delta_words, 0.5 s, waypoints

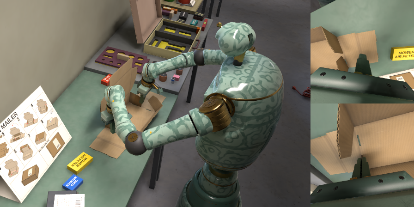R 63 1268 1662, -14 99 7, -42 0 -91, 2. L -66 1212 1342, 1 100 0, -77 1 -64, 0. Base. Camera 2115, 7 61 79, 99 -11 0

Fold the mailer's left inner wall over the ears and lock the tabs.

R right 1 down 11 near 1 tipright 1 close 2 L left 46 down 57 near 67 ccw 26 open 1 B500500500
